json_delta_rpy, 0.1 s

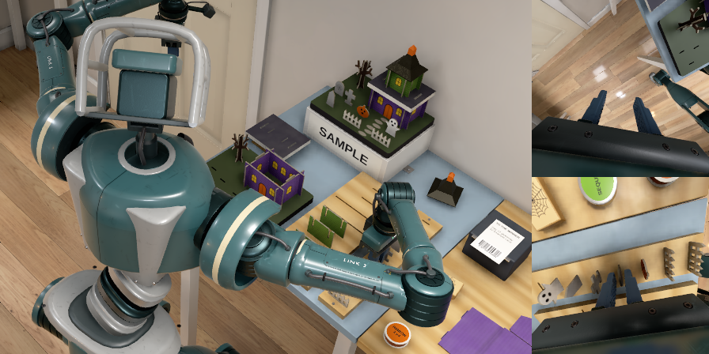R 375 -358 31, 0 0 -100, -99 15 0, 16. L 470 314 198, 0 -1 -100, -82 -57 1, 48. Base. Camera -681 -666 1320, 61 36 -71, 58 -81 9

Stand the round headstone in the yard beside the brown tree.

{"right": {"position": {"x": 0.2, "y": 0.0, "z": -0.4}, "grip": 0.00}}
